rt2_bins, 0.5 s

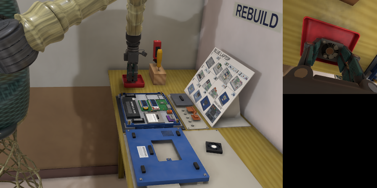R 824 47 44, 0 0 -100, -60 -80 0, 57. Camera -240 -1053 607, 66 63 -40, 71 -71 5

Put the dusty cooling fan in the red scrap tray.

0 128 128 112 128 129 128 147
